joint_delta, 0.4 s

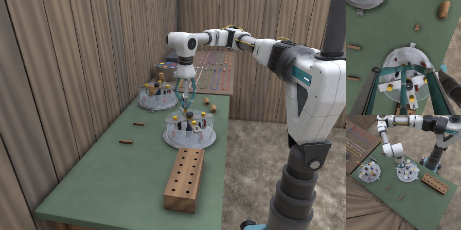R joints 102 78 -92 117 -86 94 71, 409 -327 126, 1 0 -100, -84 53 -1, 0, tips 0 -3 199, 4 3 199, -4 3 199. Torso joints 306. Base. Camera 489 738 625, -2 -89 -45, -100 3 -2

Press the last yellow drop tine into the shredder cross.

R497498499497500498499548t500526488i468480482m531481482 T499 B500500500
